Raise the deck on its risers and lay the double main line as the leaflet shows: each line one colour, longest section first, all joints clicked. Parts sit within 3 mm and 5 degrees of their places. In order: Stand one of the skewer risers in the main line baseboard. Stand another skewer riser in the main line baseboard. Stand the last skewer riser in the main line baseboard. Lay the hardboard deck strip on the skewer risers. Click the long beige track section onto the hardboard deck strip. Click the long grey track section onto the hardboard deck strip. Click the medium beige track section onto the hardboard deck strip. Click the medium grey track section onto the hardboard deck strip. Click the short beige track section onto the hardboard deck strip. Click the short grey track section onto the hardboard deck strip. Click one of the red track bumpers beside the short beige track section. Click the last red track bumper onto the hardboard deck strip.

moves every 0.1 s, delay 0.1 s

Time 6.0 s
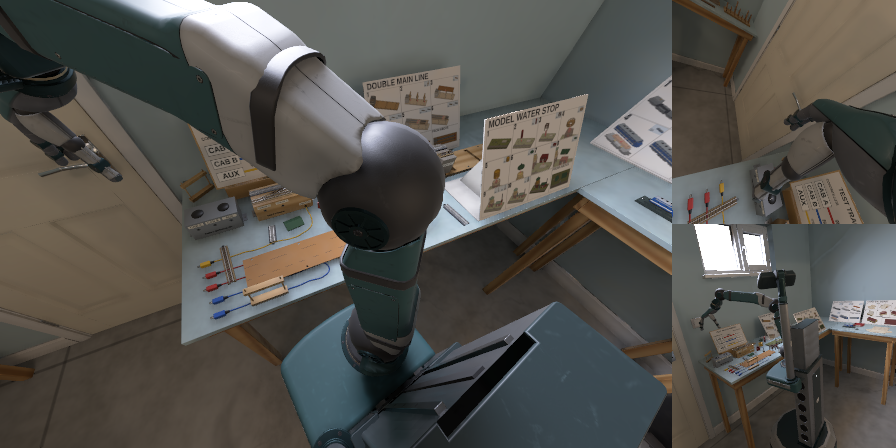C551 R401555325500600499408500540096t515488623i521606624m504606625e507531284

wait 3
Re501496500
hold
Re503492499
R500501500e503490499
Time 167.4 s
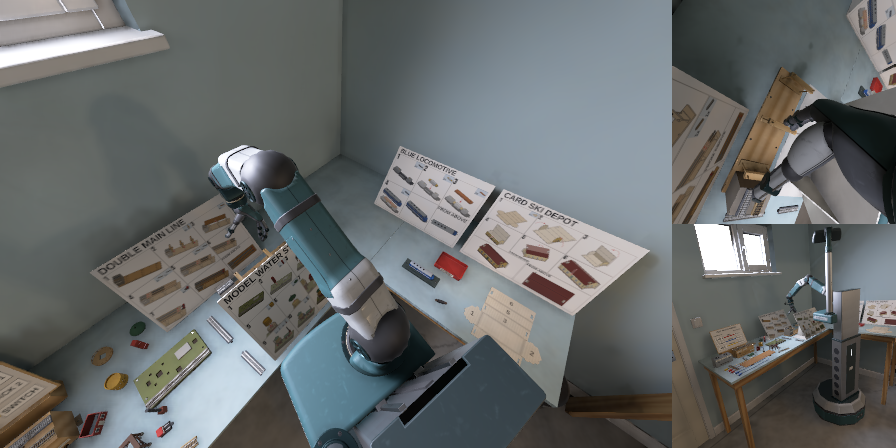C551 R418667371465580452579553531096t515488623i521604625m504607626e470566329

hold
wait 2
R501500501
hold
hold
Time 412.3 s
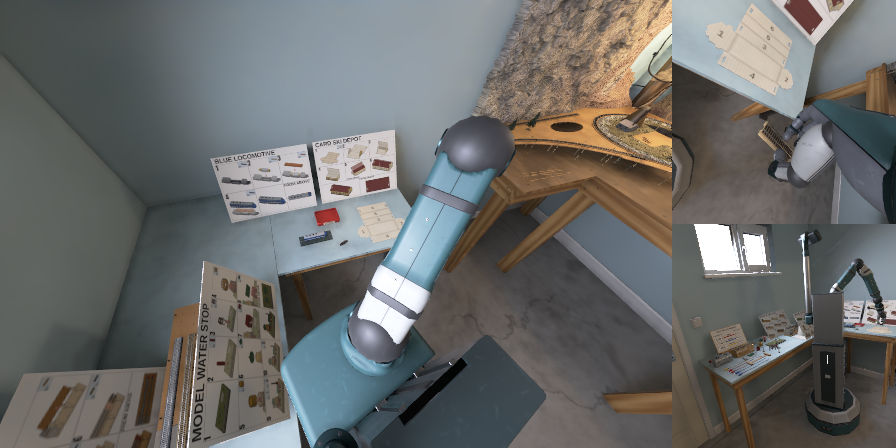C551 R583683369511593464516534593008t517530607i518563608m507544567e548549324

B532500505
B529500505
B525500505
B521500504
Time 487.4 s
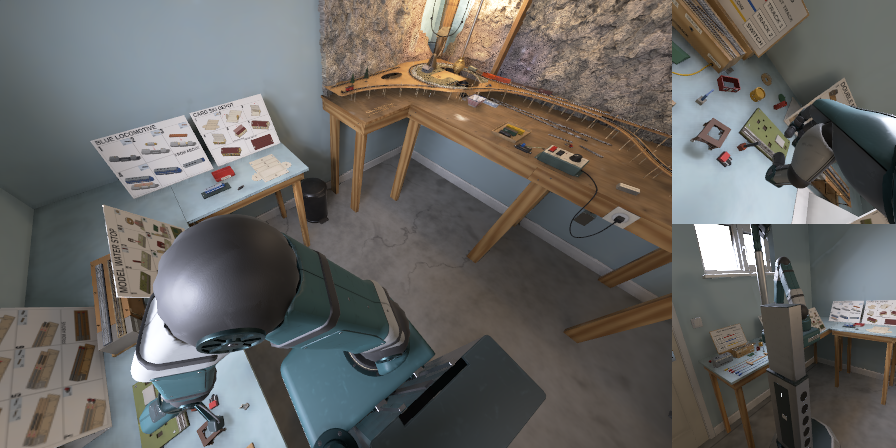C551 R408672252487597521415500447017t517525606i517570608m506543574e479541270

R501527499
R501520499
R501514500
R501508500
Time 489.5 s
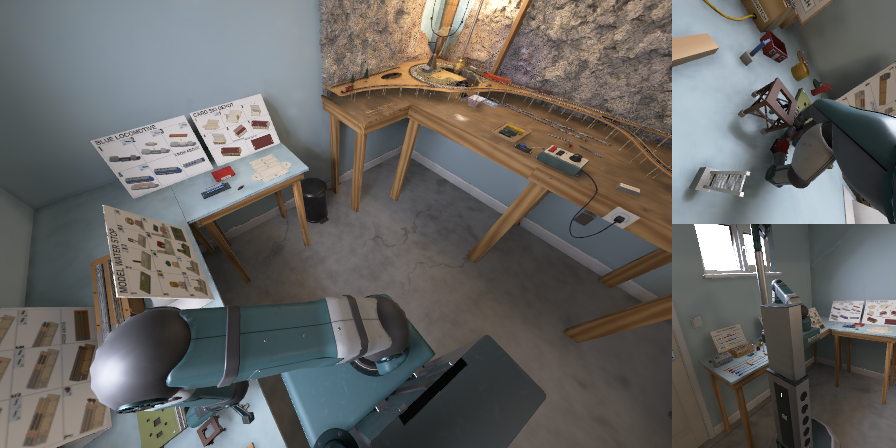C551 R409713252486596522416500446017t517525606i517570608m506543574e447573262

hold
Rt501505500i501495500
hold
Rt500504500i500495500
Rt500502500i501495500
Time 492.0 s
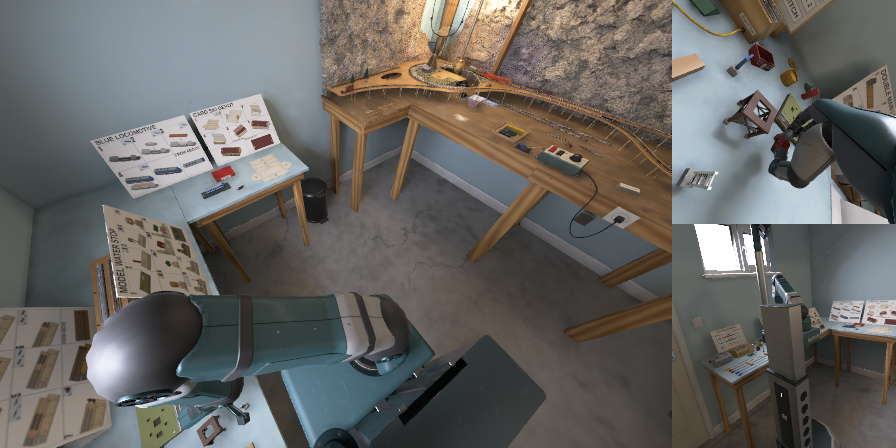C551 R409700252485596522416500446005t518532607i518560609m507544563e455562263

R500465500
R500467500
R500472501
R500471501500501499500
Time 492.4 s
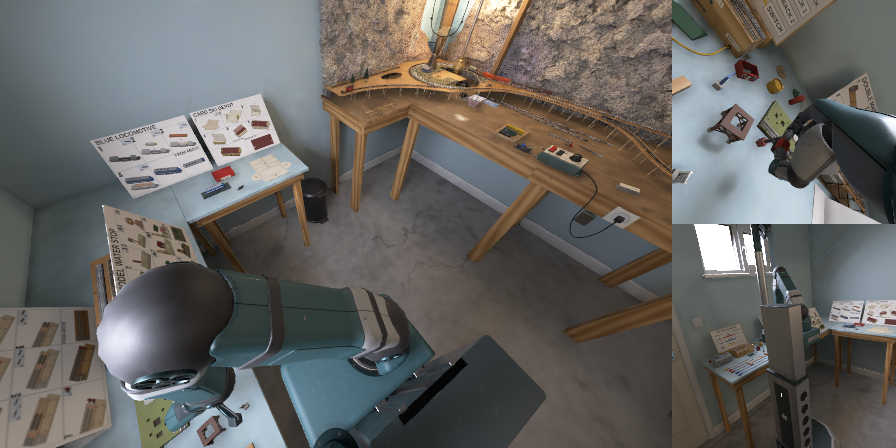C551 R409686252485596522416500446005t518532607i518560609m507545563e465551266

R500465501
R499457501499502499500
R499451501499503499500
R499448502498504498500
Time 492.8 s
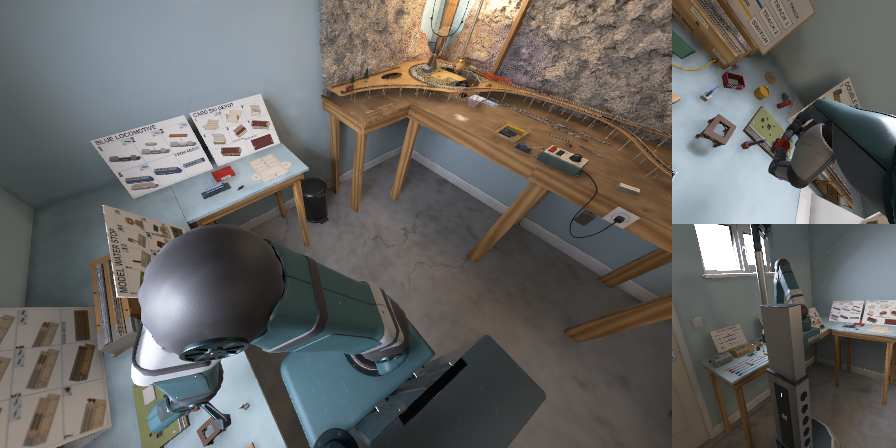C551 R409671253487597521415500447005t518532607i518560609m507545563e475543269

R498448503498505497500
R497448504497507495500
R496448505495510494500
R496452506494512493500
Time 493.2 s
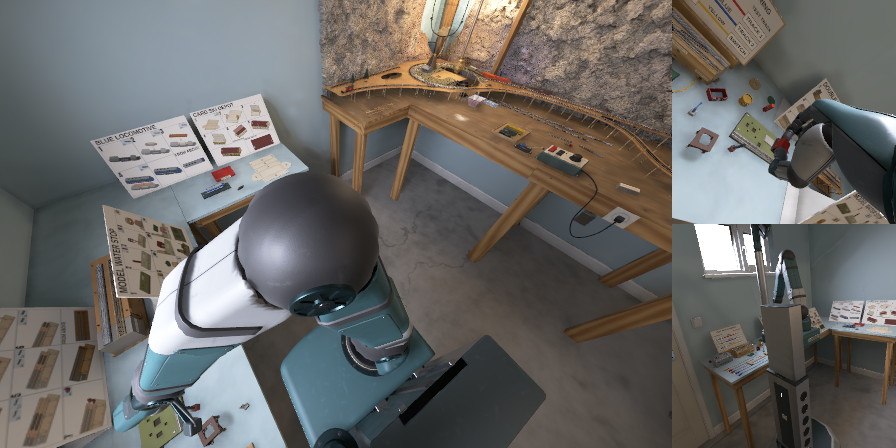C551 R408646254495598517410503457005t518532607i518560609m507545563e498533275

R495459507494514492500
R495467507494515491500
R494473507494515492500
R495480508494515492500
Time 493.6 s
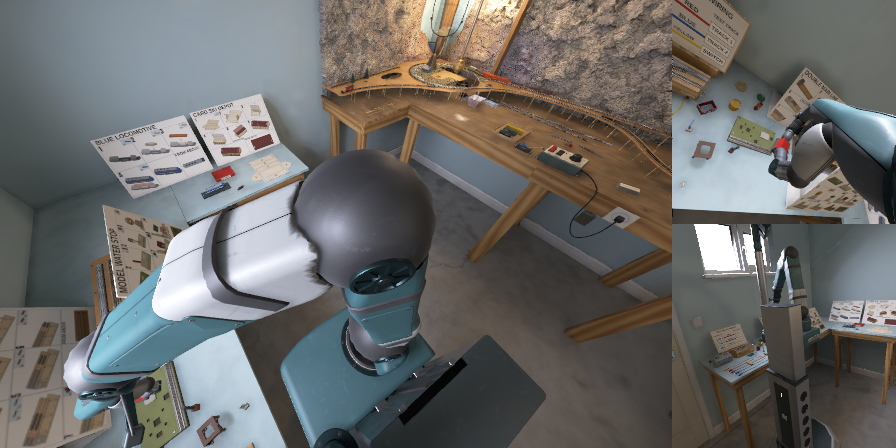C551 R406631256510599507403511476005t518532607i518560609m507545563e504532276

R496484508494515492500
R495488508495515492500
R495491508495515493500
R496493508495516493500
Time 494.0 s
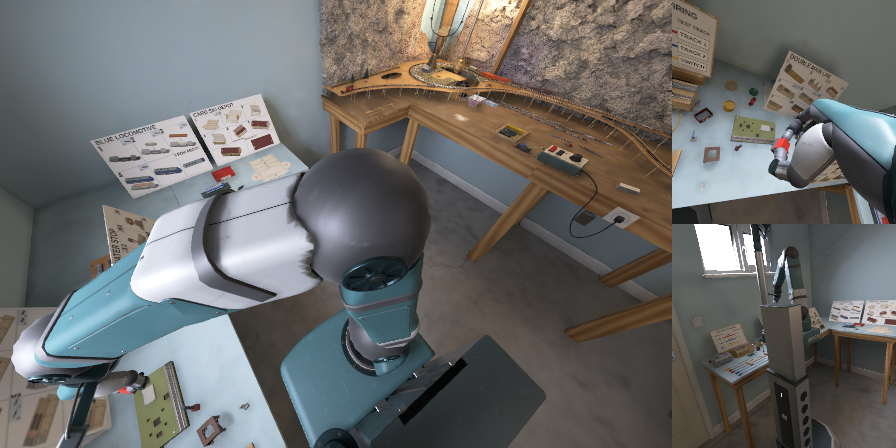C551 R405626258520598497402520494005t518532607i518560609m507545563e503532277

R496494508495516493500
R496496508496516493500
R496498508496515493500
R497499507497513494500
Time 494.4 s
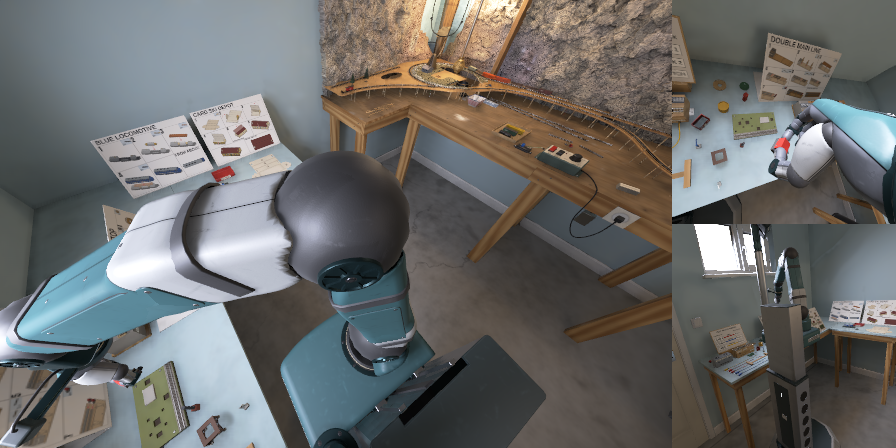C551 R404624261528595484406530516005t518532607i518560609m507545563e500532277

R498499506497512495500
R499500505498510496500
R498500504498508497500
R498500503499505498500
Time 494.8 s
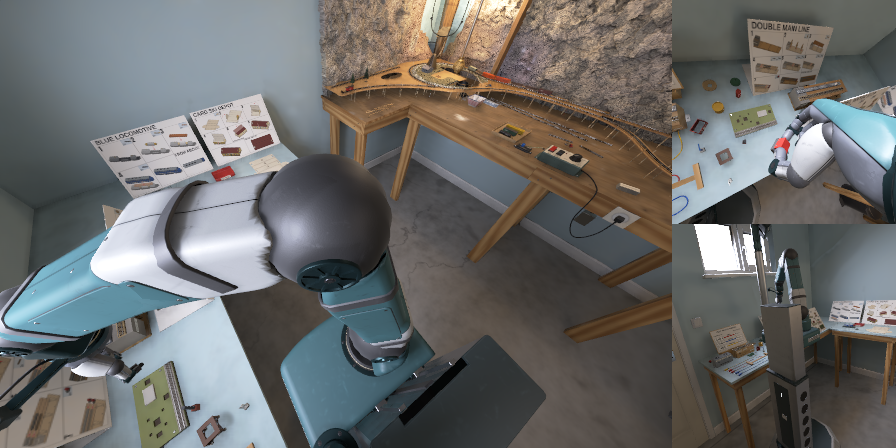C551 R403623263531592475412537529005t518532607i518560609m507545563e497533277

hold
hold
R501499501500500500500
hold
R500500500 B501500501
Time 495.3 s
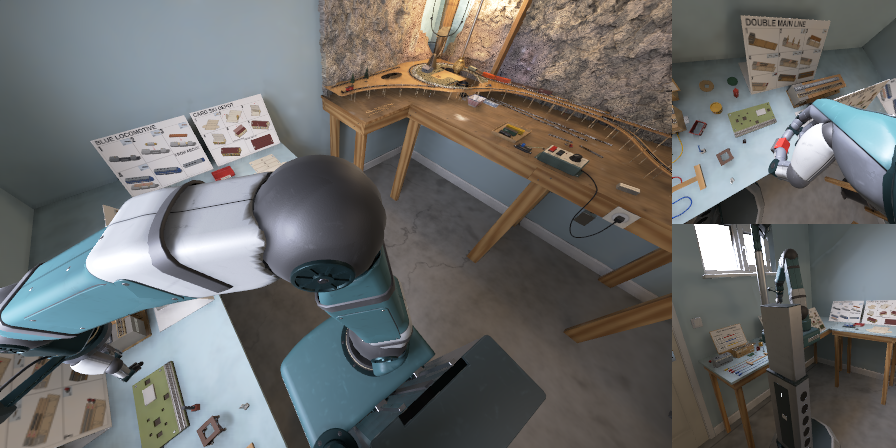C551 R403623263531591473414539532005t518532607i518560609m507545563e496533277

B506500502
B512500503
B519500505
B526500507
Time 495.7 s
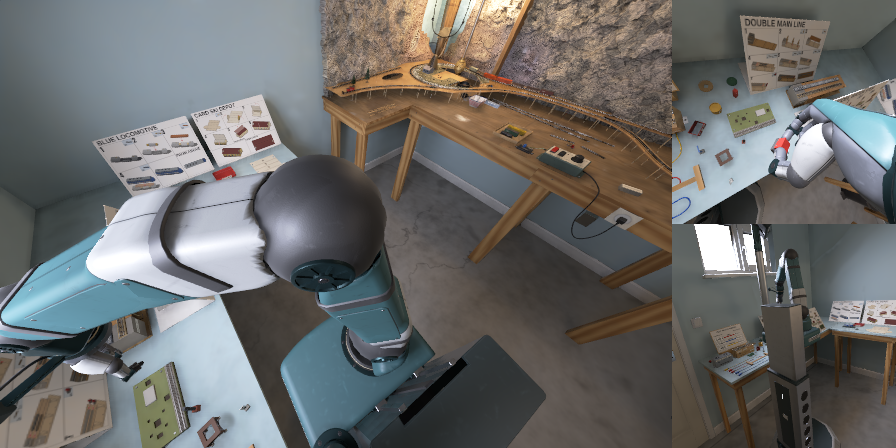C551 R403623263531591474413539532005t518532607i518560609m507545563e495533278

B532500509
B538500511
B543501513
B549501514
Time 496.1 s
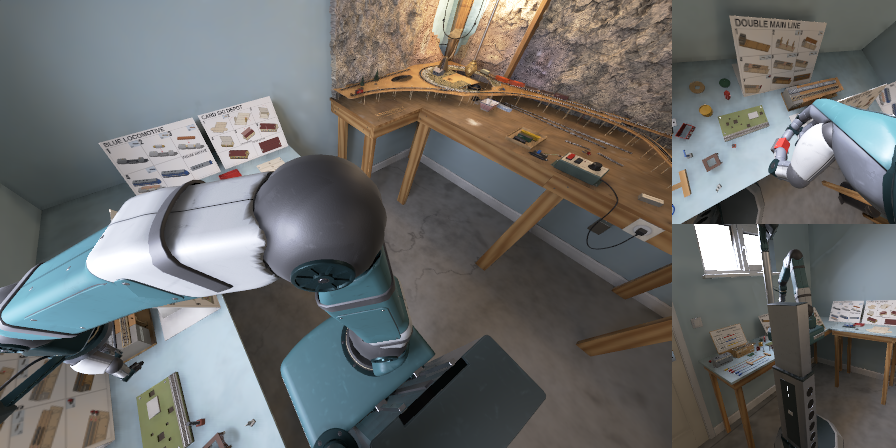C551 R403623263531591474413539532005t518532607i518560609m507545563e495533278

B554501513
B558501514
B562501516
B565501517
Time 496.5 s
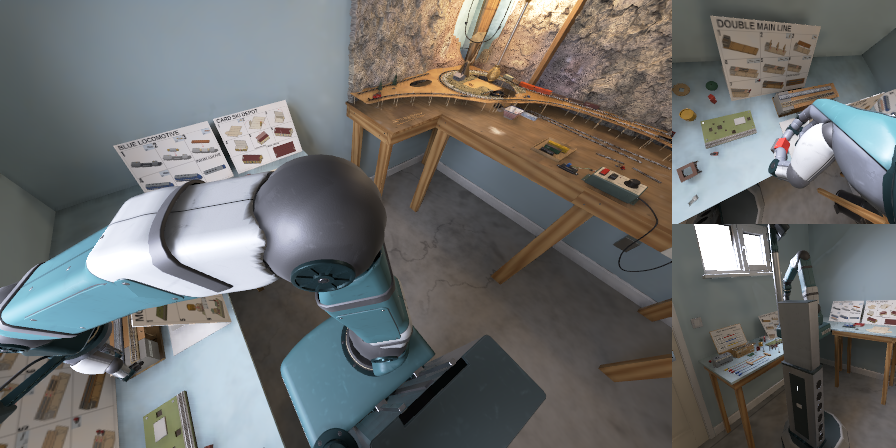C551 R403623263531591473413539532005t518532607i518560609m507545563e496533277

B568501517
B570501518
B573501519
B574502520
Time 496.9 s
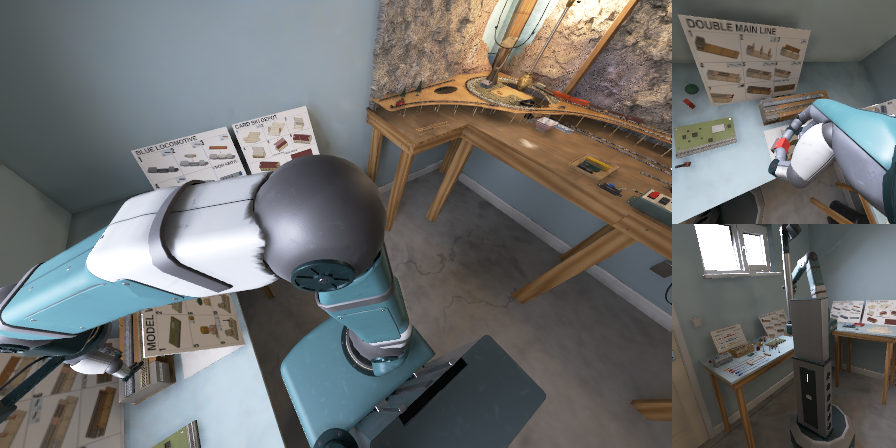C551 R403623263531591474413539532005t518532607i518560609m507545563e493533281

R500500500 B575502520
B574501518
R500500500 B574501518
B573501520
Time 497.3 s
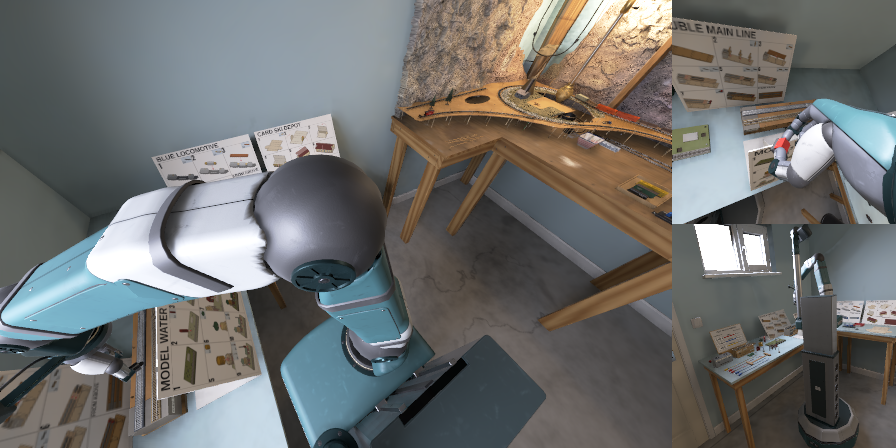C551 R403623263531591473414539532005t518532607i518560609m507545563e493533281

Rt499503498i501493496 B571502520
B569501518
B566501516
B562501515
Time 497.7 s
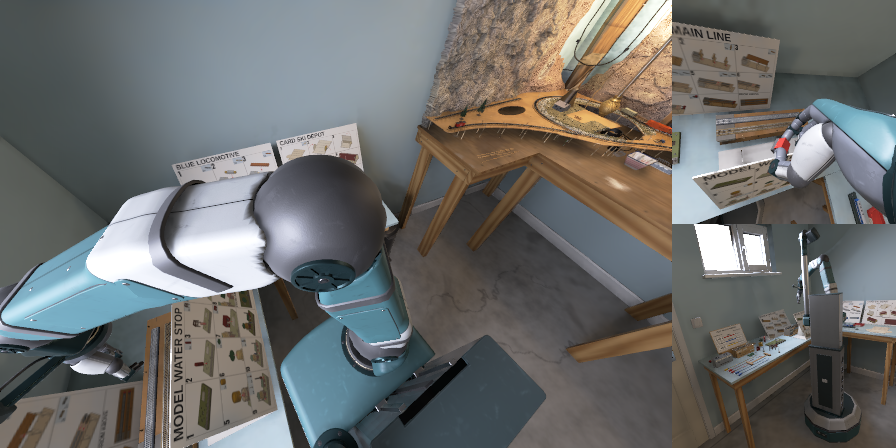C551 R403623263531591473414539532005t517532607i518560608m507545563e496533277

B558501516
B554501514
B549501513
B544501511
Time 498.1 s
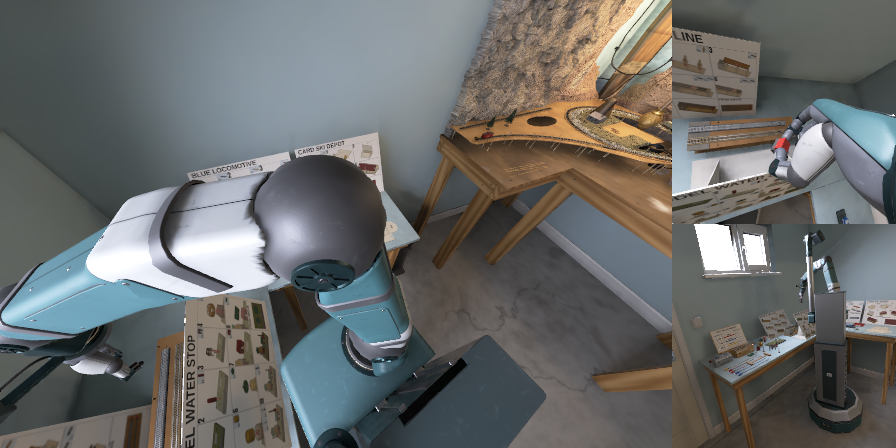C551 R403623263531591473414539532005t517532607i518560608m507545563e494533279

B539501509
B533501508
B526500506
B520500504
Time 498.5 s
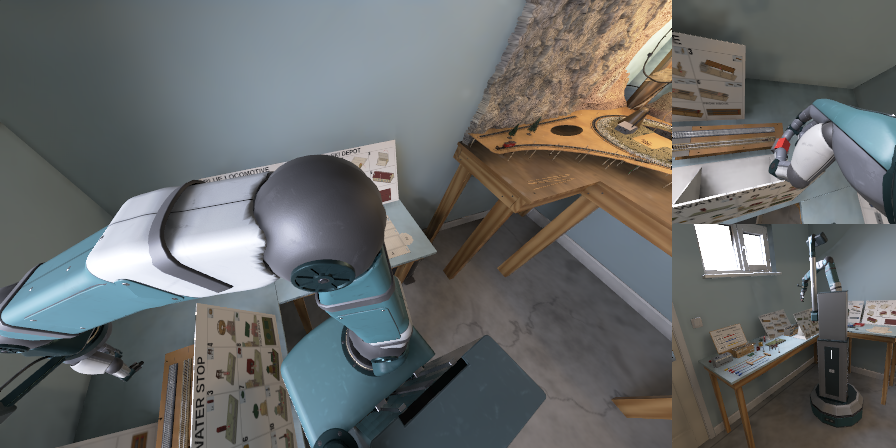C551 R403623263531591473414539532005t517532607i518560608m507545563e496533277

B513500503
B507500503
hold
hold
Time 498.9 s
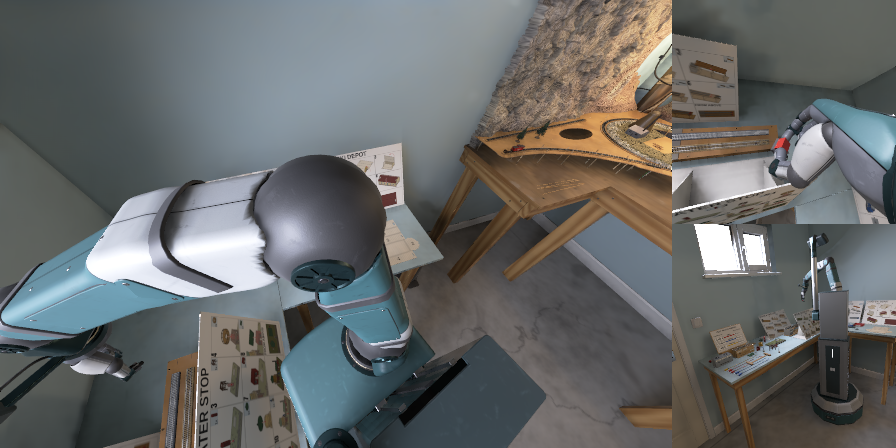C551 R403623263531591473414539532005t517532607i518560608m507545563e496533277

hold
hold
hold
R500500501499503499500
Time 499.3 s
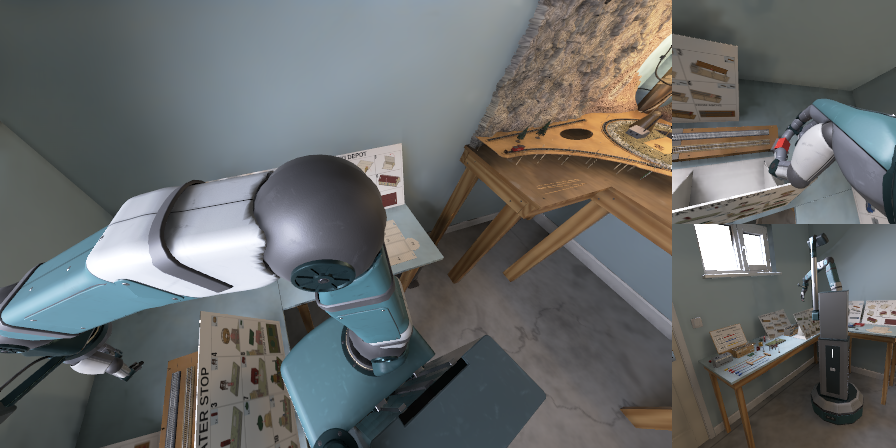C551 R403623263531591473414539532005t517532607i518560608m507545563e496533277

R499500502499507497500
R498500503498510496500
R497501504498512495500
R497501505498515494500
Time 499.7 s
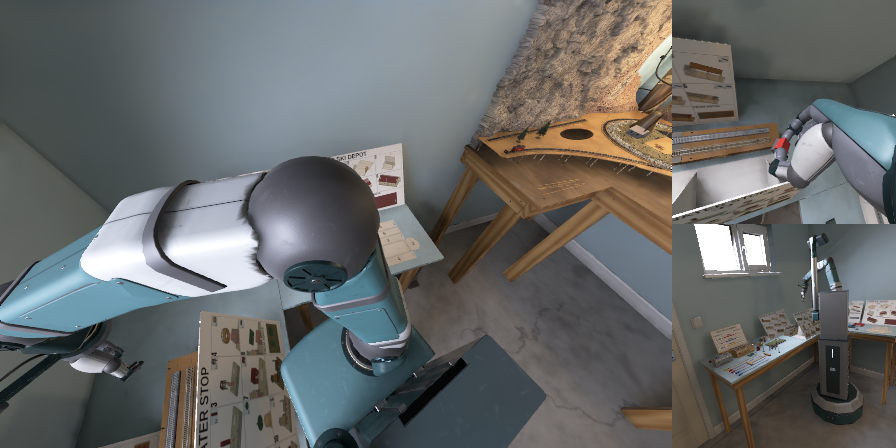C551 R402623264532590469418542539005t517532607i518560608m507545563e494534277

R497500506498516493500
R497501506498517493500
R497501506498517494500
R498502506498517494500
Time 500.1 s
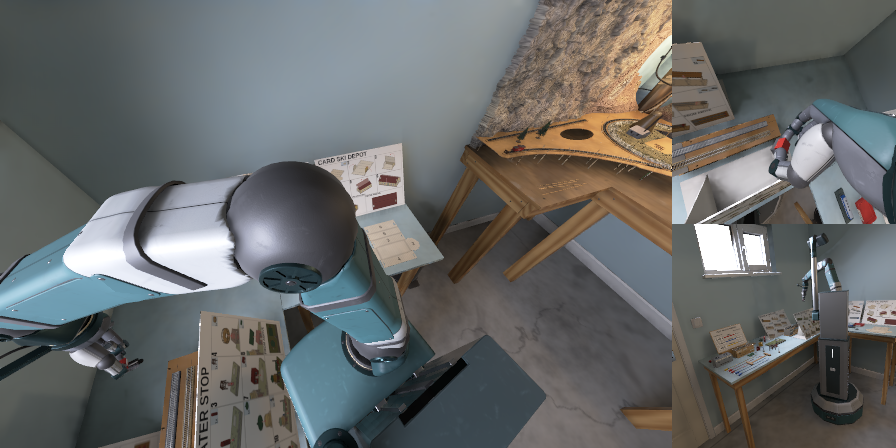C551 R401623265532585458433551554005t517532607i518560608m507545563e490535278

R498501505499517493500
R497501505499517493500
R497502505500517493500
R497502505500517493500
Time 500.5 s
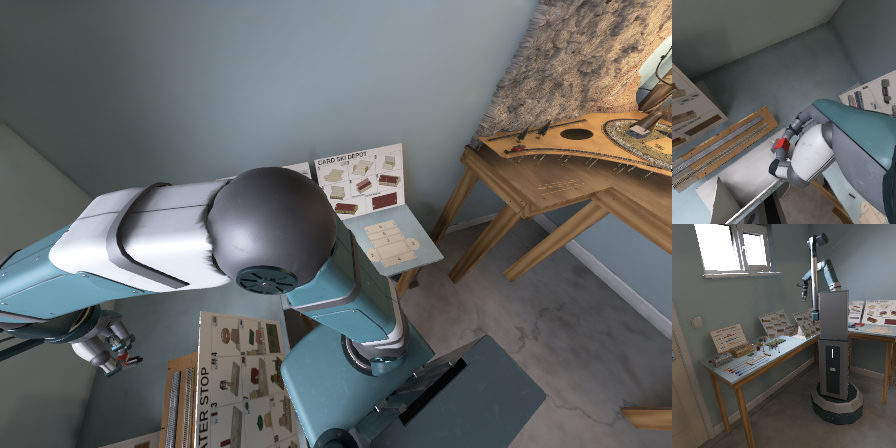C551 R400624267528581449454558567005t517532607i518560608m507545563e486537278

R498503505500517493500
R498502505501517494500
R498503505501517494500
R498503505501517493500
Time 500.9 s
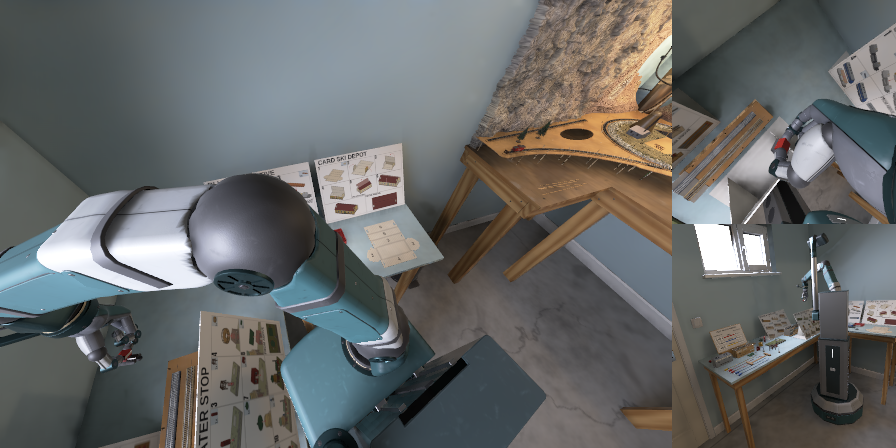C551 R398625269521579442482561577005t517532607i518560608m507545563e481539279

R498504505502516493500
R497504504502516493500
R498504504503517493500
R498505504503517493500
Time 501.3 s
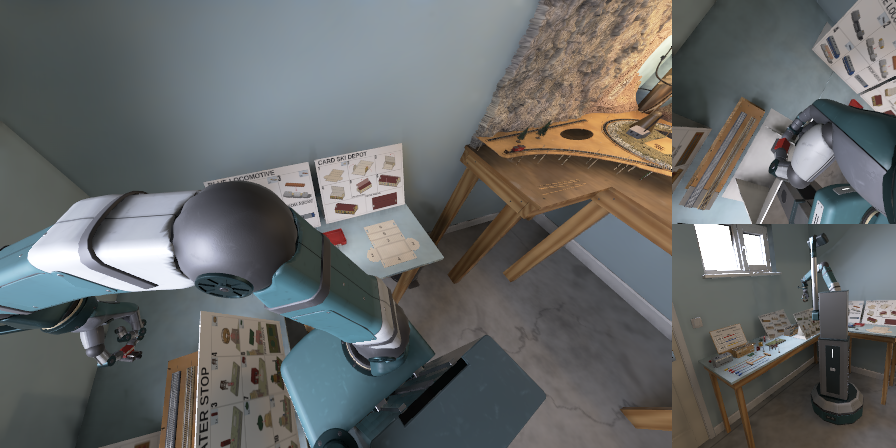C551 R397626271515578440504560580005t517532607i518560608m507545563e477541279

R498505504503516493500
R497506504504516493500
R497507504504516493500
R498508504505516493500
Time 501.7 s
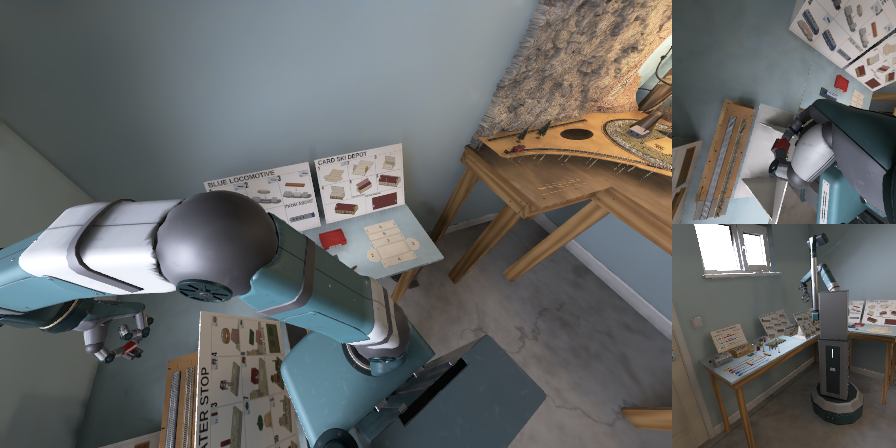C551 R396629273508580441533553578005t517532607i518560608m507545563e470546280

R498509504505516493500
R498509504506516493500
R497510504506516493500
R497513504506516493500
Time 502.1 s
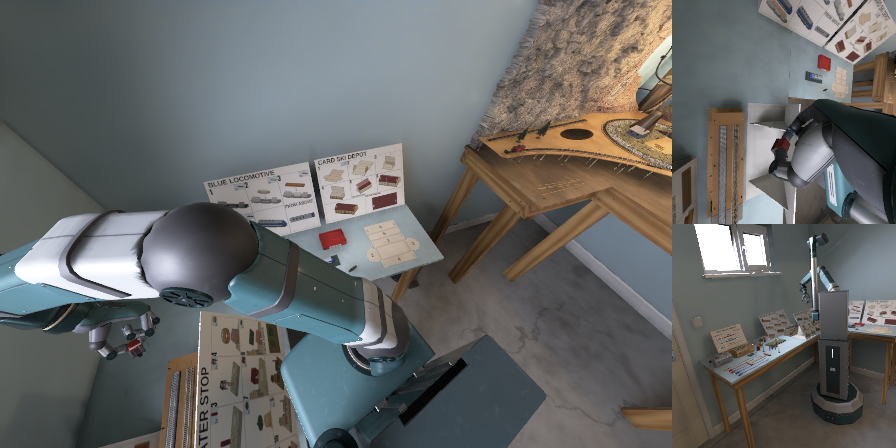C551 R394633275503584446556543570005t517532607i518560608m507545563e464550280

R497514504507515493500
R498516503507515493500
R498518503508515493500
R497522503508515493500
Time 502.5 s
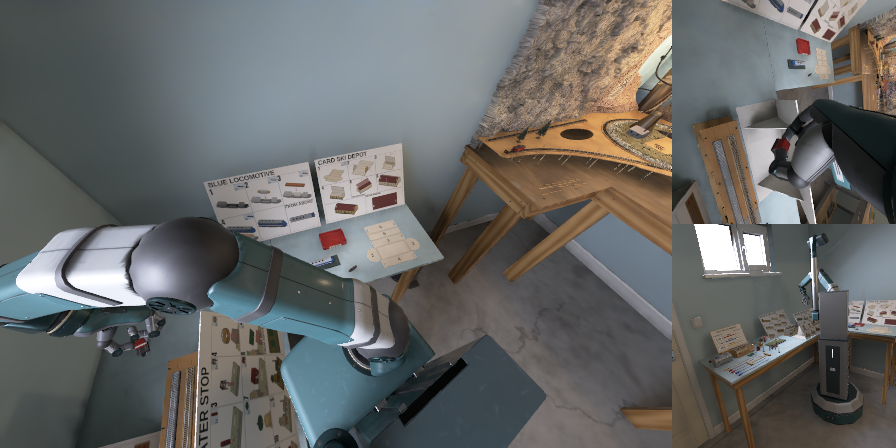C551 R393639277501589453573531561005t517532607i518560608m507545563e459554280

R497526504508515493500
R497533504509514493500
R497539504509514493500
R497546503508512494500
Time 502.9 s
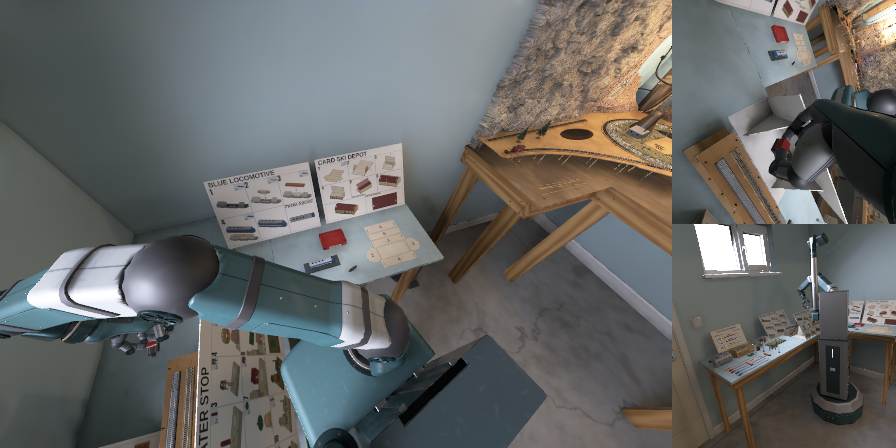C551 R392650279502594465588516546005t517532607i518560608m507545563e451564280

R497550502507510495500
R499548502505507496500
R500541501503504498500
R500534501502502500500
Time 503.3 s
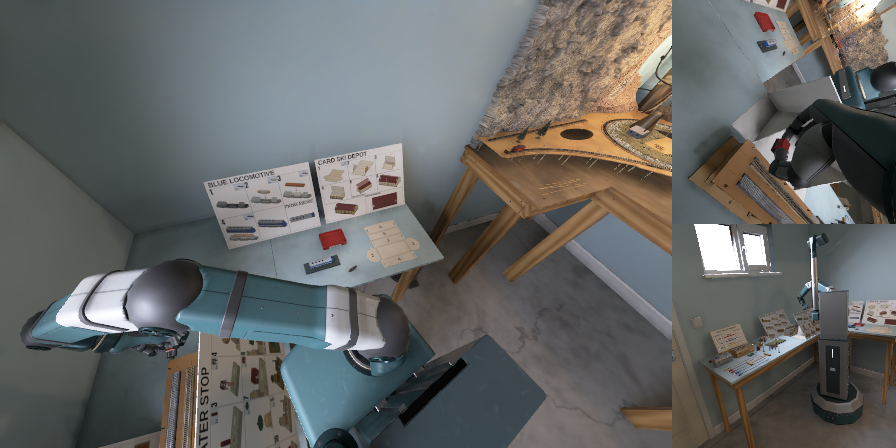C551 R391673281506597475595503533005t517532607i518560608m507545563e441580280

R500528500501501500500
R500521500
R500514500
R500507500
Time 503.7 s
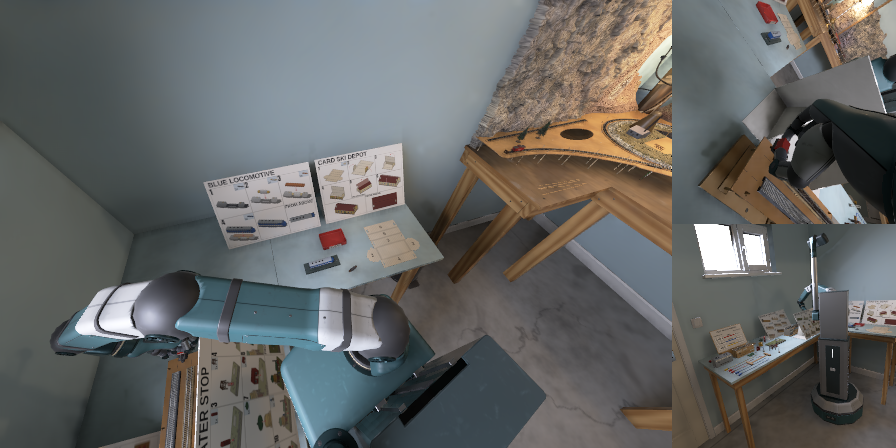C551 R391683281506597476595502531005t517532607i518560608m507545563e439586280

hold
hold
hold
R502508500
